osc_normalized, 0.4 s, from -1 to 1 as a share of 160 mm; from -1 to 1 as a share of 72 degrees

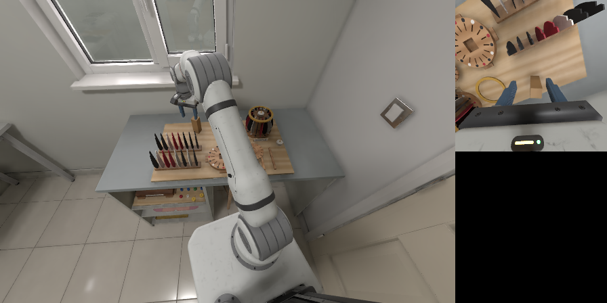R 708 75 199, 0 1 -100, 59 81 1, 61. Base. Head -20 52. Camera -5 124 760, 58 -22 -78, -35 -94 0

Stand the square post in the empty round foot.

[0.338, -0.169, -0.185, -0.003, -0.002, -0.074, -0.12, 0.000, 0.000, 0.000, 0.000, 0.000]
